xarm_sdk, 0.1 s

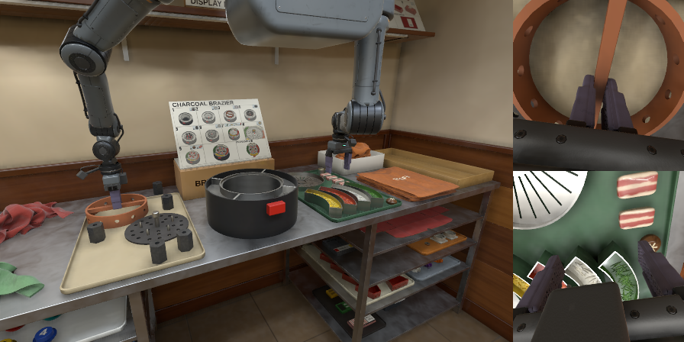R 300 -420 103, 0 0 -100, 2 -100 0, 94. L 457 467 47, 0 0 -100, 100 -2 0, 14. Base. Camera -564 373 448, 87 -40 -30, -42 -91 -1
right.set_servo_cartesian([299.8, -419.9, 102.6, 179.8, 0.0, 1.3])
right.set_gripper_position(850)
left.set_servo_cartesian([457.1, 466.7, 47.2, 179.9, 0.0, 88.9])
left.set_gripper_position(125)
base.move(0.0, 0.0, 0.0)

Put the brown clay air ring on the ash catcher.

right.set_servo_cartesian([299.7, -420.0, 102.6, 179.8, 0.0, 1.3])
left.set_servo_cartesian([455.9, 464.2, 67.2, 179.8, -0.1, 88.8])
left.set_gripper_position(4)
base.move(-0.2, 0.2, 0.0)
